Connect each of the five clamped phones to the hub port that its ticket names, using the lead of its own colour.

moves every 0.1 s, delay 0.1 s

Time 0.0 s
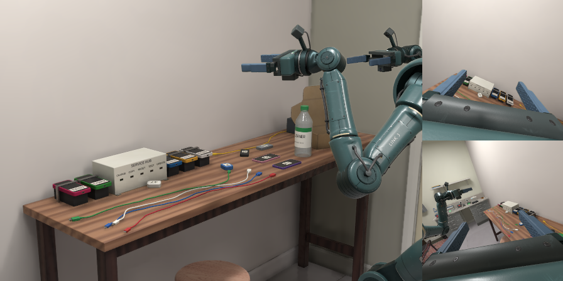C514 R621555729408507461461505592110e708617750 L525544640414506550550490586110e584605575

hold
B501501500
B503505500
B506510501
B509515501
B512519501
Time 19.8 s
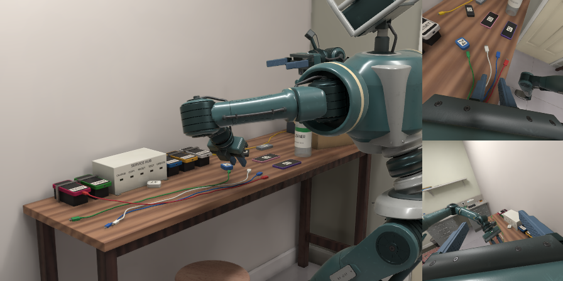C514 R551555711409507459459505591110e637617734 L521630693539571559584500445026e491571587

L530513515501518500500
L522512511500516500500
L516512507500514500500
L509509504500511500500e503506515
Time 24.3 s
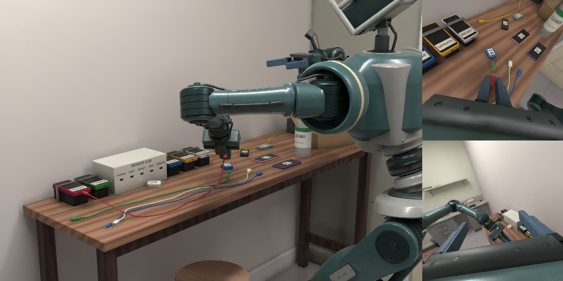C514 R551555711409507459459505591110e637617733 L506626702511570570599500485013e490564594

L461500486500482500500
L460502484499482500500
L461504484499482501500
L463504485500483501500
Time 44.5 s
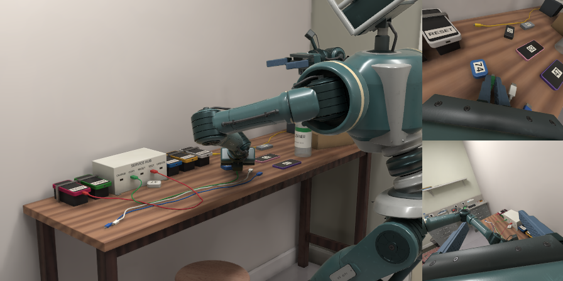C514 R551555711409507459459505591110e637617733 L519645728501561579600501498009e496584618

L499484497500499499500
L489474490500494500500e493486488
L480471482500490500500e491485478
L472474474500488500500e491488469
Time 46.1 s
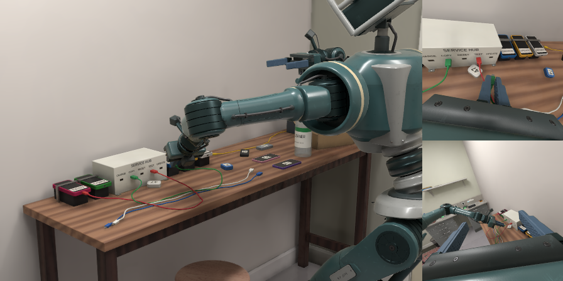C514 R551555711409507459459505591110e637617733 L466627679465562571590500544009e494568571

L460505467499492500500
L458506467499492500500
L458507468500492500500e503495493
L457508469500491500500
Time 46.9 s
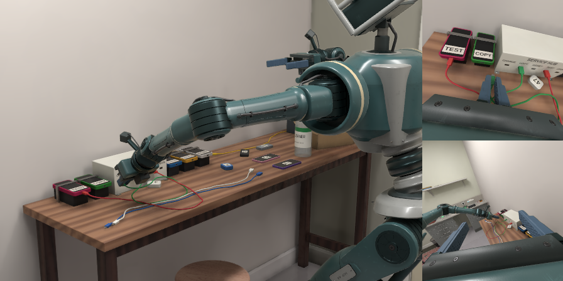C514 R551555711409507459459505591110e637617733 L429633653447562558574500567009e496567564

L482506501500494500500
L492503502500497500500
L498501501
L500500500
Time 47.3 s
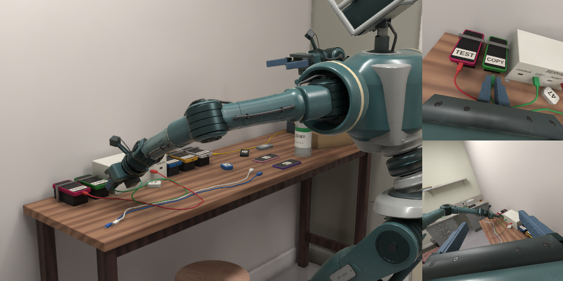C514 R551555711409507459459505591110e637617733 L422635653443561554569500573009e495569569

hold
hold
L499500502
L497499503
L496499504
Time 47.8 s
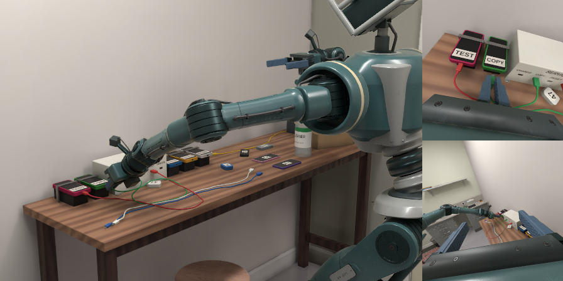C514 R551555711409507459459505591110e637617733 L422635654443561554569500572009e495569569

L496499504
L496499504
L496499505
L495499506501500501500
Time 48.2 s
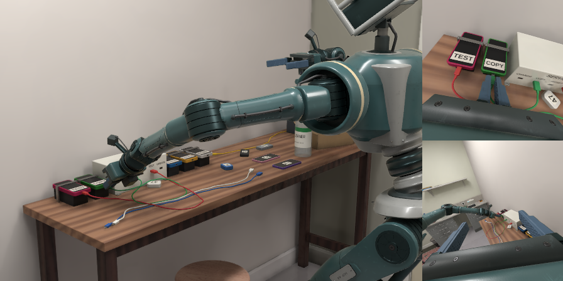C514 R551555711409507459459505591110e637617733 L420635655443562554569500573009e494569572

L494498507
L493497509502501502500e496499510
L491497511
L490496513503500503500
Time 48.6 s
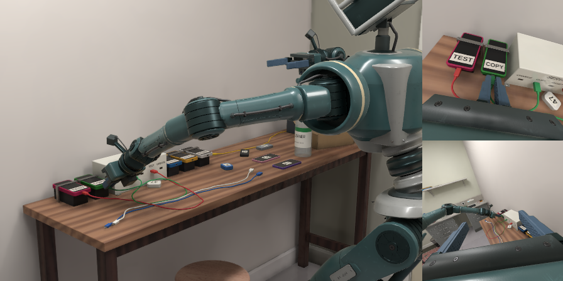C514 R551555711409507459459504591110e637617733 L420635656443562554569500572009e493569573

L490495514
hold
L491494513504501503500
hold
hold
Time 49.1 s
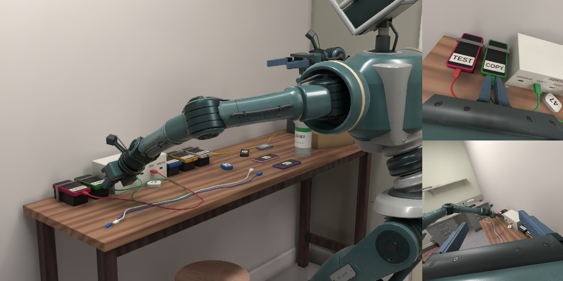C514 R552555711409507459459504591110e637617733 L419635656442562554568500573009e493569574

L495497507502501502517
L499499502500500500500
L503504496
hold
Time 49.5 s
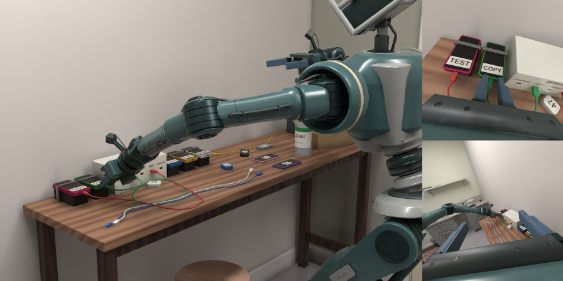C514 R551555711409507459459505591110e637617733 L419634658443562554569500573024e493568575

L501499498
L502496499
L505491499
L509487500500501500500
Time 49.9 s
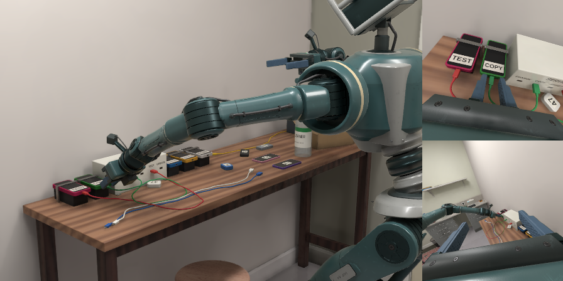C514 R551555711409507459459505591110e637617733 L420634656442562554568500573026e493568573

L519484505500506500500
L529481511500512499500
L539483516499515499500
L545487521499515499500e503490492
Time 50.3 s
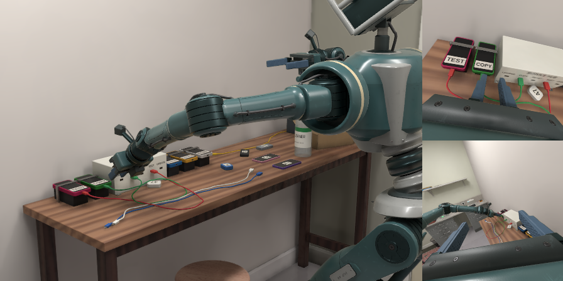C514 R551555711409507459459505591110e637617733 L428627658448562559575500566026e495565568

L548491524499514499500e501493497
L549494526499513499500e499496500
L549497527499512499500e498499505
L548498527499511499500e497500508
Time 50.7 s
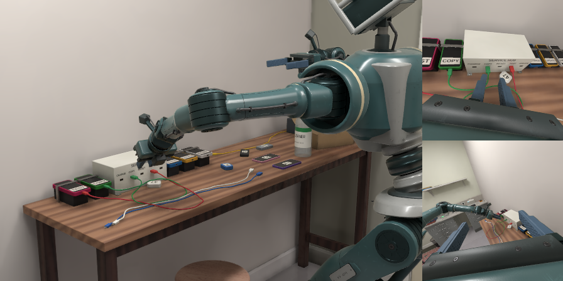C514 R551555711409507459459505591110e637617733 L449622668462563567587500549026e496562566

L548499527499511499500e495500512
L547501527498511499500
L547502528498510499500
L547503528499510499500
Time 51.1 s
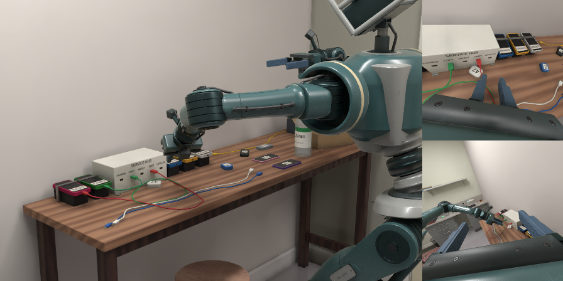C514 R551555711409507459459505591110e637617733 L470622680475566571594500533026e494562571

L547504528499511499500e493503525
L547505528498511499500e493502531
L546506528498511499500e494504533
L546508528499511500500e495505534
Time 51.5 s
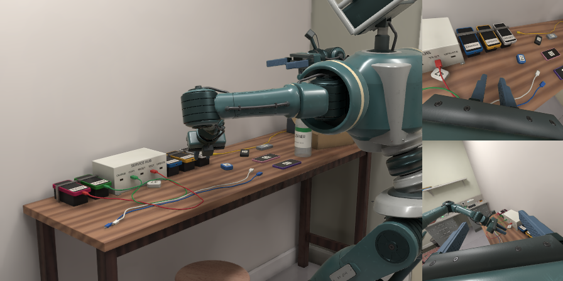C514 R551555711409507459459505591110e637617733 L492624693487568572598500518026e491564582

L546509528499512500500e497506537
L545510529499512500500e499506540
L542513528499513499500e501504540
L541516527498515499500
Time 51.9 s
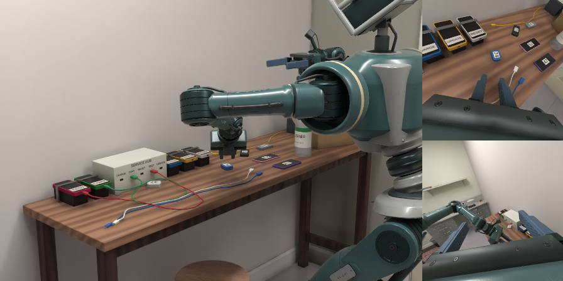C514 R551555711409507459459504591110e637617733 L512628705500569572600500500026e490566598

L534516523499515500500
L525517518500514500500
L515515511500511500500
L506510506500507500500
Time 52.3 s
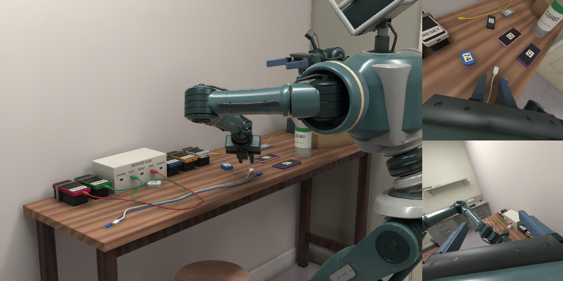C514 R551555711409507459459505591110e637617733 L527635716516571569598500478026e492568614

L501505502500503500500
L500501501500501500500
hold
L500499500
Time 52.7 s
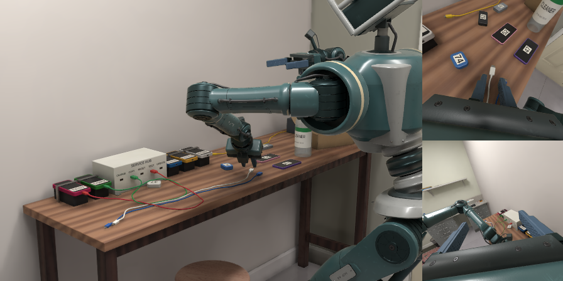C514 R551555711409507459459505591110e637617733 L529638717520571568596500471026e493567618

hold
hold
L503503511e504498514
L505506520e507501522
L505512519
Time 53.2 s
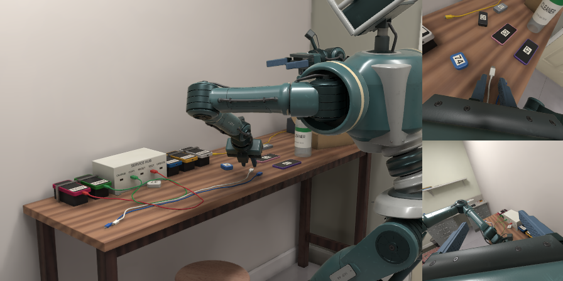C514 R551555711409507459459504591110e637617733 L529638719520571568596500471026e493566620

L503516513500501500500
L502513507
L501509502
L500504500
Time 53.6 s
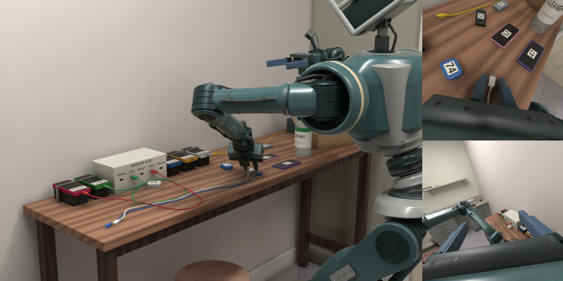C514 R551555711409507459459505591110e637617733 L531644726521571567596500470026e496570627

hold
hold
L499501500500500500474
hold
hold
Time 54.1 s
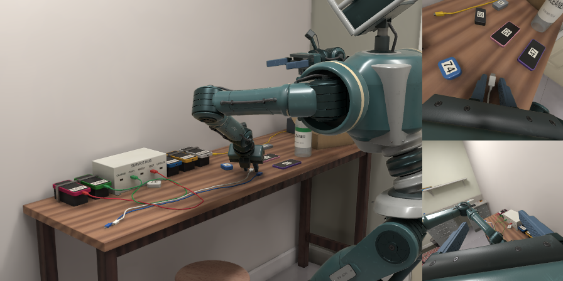C514 R551555711409507459459505591110e637617733 L531645726521570568596500470025e496570627

L502501499499500500500
hold
hold
L501501500
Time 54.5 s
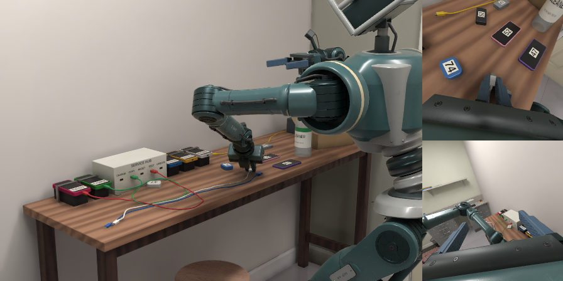C514 R551555711409507459459505591110e637617733 L531645726521571568596500471013e496570627

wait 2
L500493500
L498483500500499500500
L492470499500495500500e495482491
L487463496500491500500e493482484
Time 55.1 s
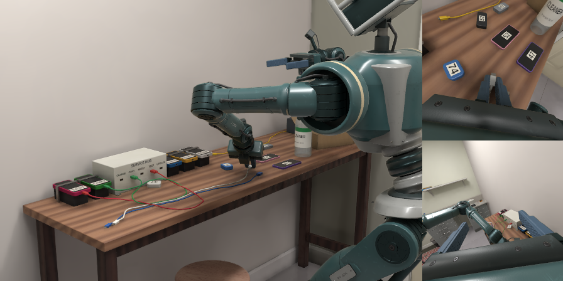C514 R551555711409507459459505591110e637617733 L530640725520571568596500472013e496568626

L480462491500488500500e492486478
L473465486500485501500e492488474
L467472481500484501500e493489472
L463478478500484500500e493491467
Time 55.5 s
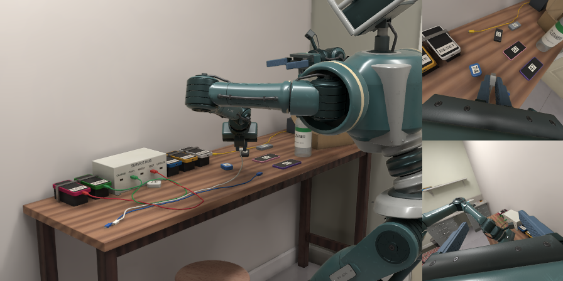C514 R551555711409507459459505591110e637617733 L520624720505571570600500492013e492562617

L460484475500485500500e495494467
L458490472500486500500e496496465
L458496471500486500500e498497467
L458499471500486500500
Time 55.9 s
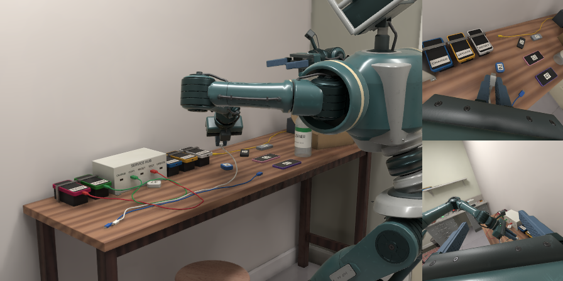C514 R551555711409507459459505591110e637617733 L502617709490571570599500515013e490559602

L458502471499487500500
L457504470499487500500
L456508470500487500500
L457510472500487501500e503504479
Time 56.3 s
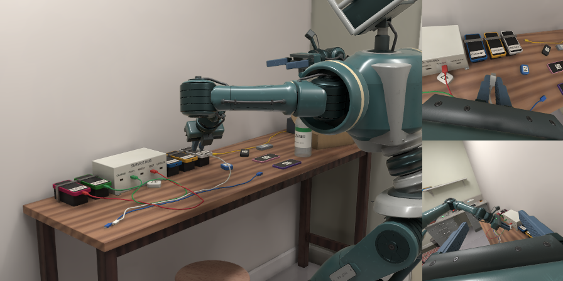C514 R551555711409507459459505591110e637617733 L483619696476571566594500535013e490559589

L457512473500487501500e503503483
L459513475500487500500e502504487
L457517477500485500500
L459518481500484500500
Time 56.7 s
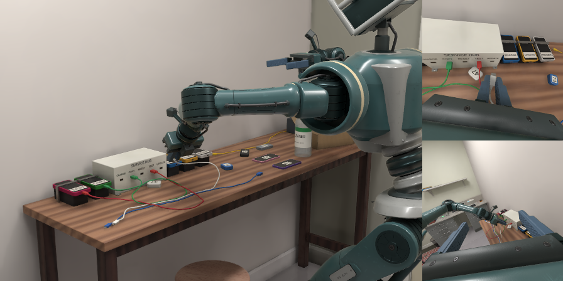C514 R551555711409507459459505591110e637617733 L464624684463571560585500553013e491561581

L464518488500485501500
L471517495499487501500
L480514501499490500500
L488510504500494500500
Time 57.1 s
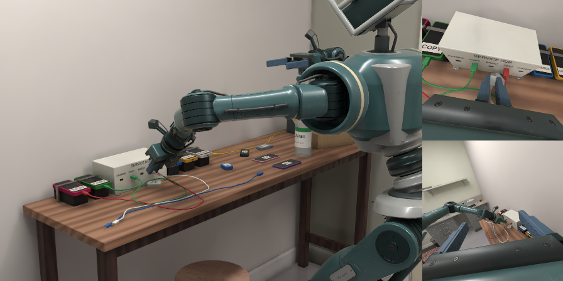C514 R551555711409507459459505591110e637617733 L449632680450571550571500570013e491566583

L495505503
hold
hold
L499500502500499500500
L497501503
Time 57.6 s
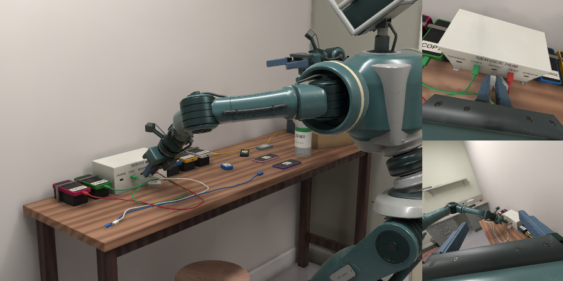C514 R551555711409507459459505591110e637617733 L447634681449571549569500572013e490568586

L496501503
L496500503
L496499504e499497506
L495499505501500501500e499497506
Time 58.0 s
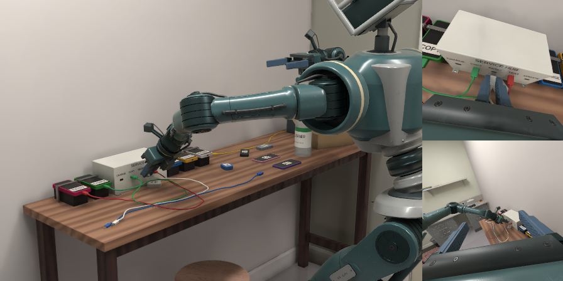C514 R551555711409507459459505591110e637617733 L445634682448571548568500573013e490568588

L495498506
L493498507
L491497508502500502500
L489497509503500503500
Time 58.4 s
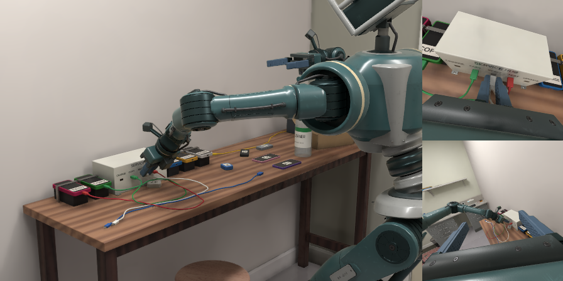C514 R551555711409507459459504591110e637617733 L445634683448571548568500573013e490567590

L487496511
L487495512503500504500
L488494511
hold
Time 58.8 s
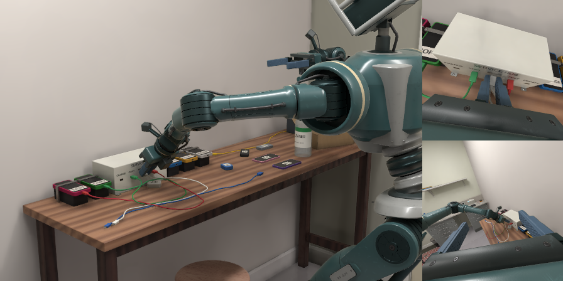C514 R552555711409507459459504591110e637617733 L444634684448571548568500573013e490568591

hold
L494497505502500502510
L499499501501500500509
L502502498500500500500
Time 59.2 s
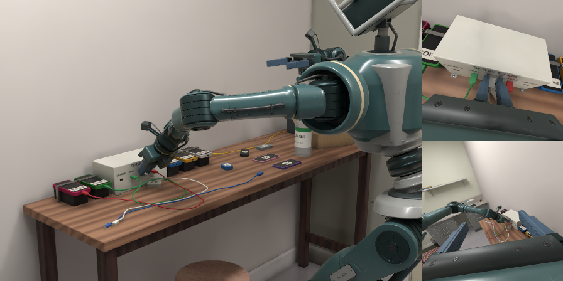C514 R551555711409507459459505591110e637617733 L443634684448571548568501573022e490567591

hold
L501499498
L501496498
L502491496
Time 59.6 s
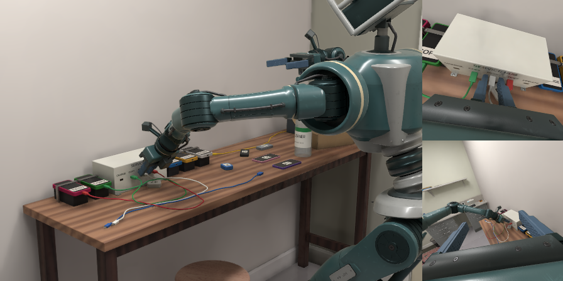C514 R551555711409507459459505591110e637617733 L444634684448571548568500573022e490568590

L503488494500499500500
L503487491500493500500
L501487489500486500500
L500487487500483500500e500495499
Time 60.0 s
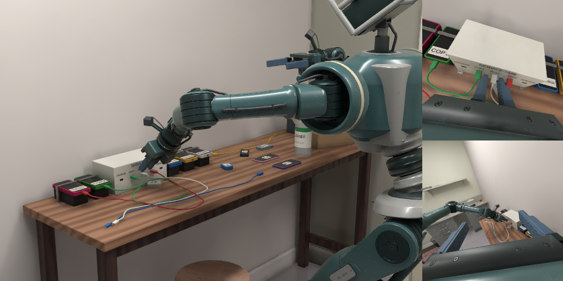C514 R551555711409507459459505591110e637617733 L445629680444571544562500578022e490566587

L500489484500482500500e500495500
L499491482499482500500e500497500
L498493480499482500500e499497502
Re498501503 L498495479500482500500
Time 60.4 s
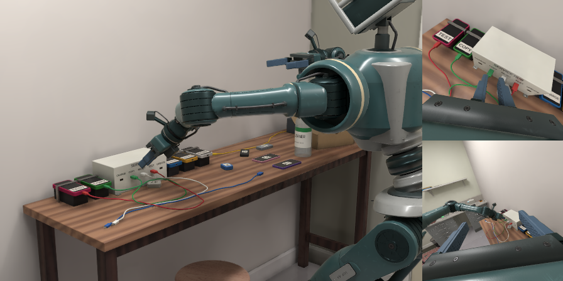C514 R551555711409507459459504591110e638617733 L445624673435571527539500592022e490564586

L497495478500482500500
L496495476500481500500
L497499476499482500500
L496500475499482500500
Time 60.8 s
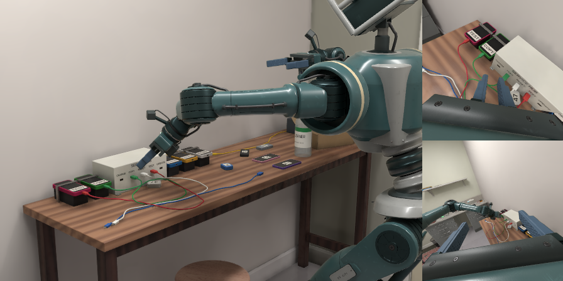C514 R551555711409507459459505591110e637617733 L443622663430571508511500599022e490563586

L495501474500482500500
L495501474500482501500
L496502474500482501500
L496504475500482500500
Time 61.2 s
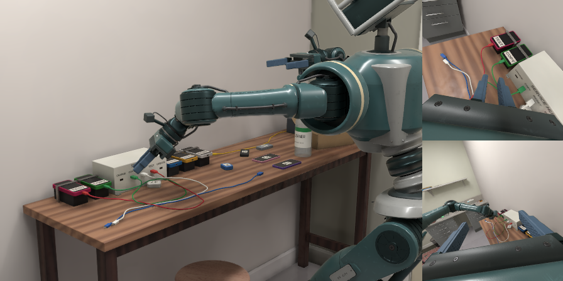C514 R551555711409507459459505591110e637617733 L441622651430570489484500599022e490564586

L495505474499482500500
L495505475499482500500
L495506476500482500500
L496507476500482500500
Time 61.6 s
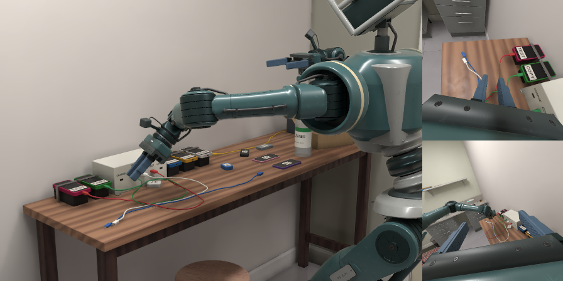C514 R551555711409507459459505591110e637617733 L439625640436571469457500590022e490566586

L496508477500483500500
L496509478500483500500
L496510479500482500500
L496510481500482500500
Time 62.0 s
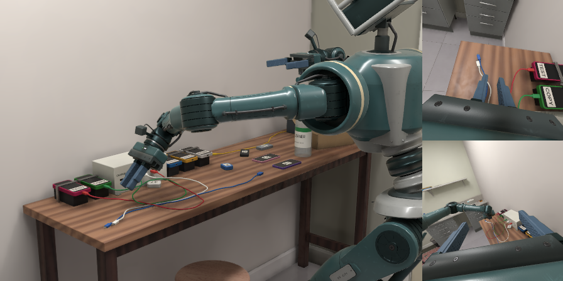C514 R551555711409507459459505591110e637617733 L437629629447571453434500575022e490568587

L497510482499482500500
L497511484499482500500
L498512486500482500500
L498512489500484500500
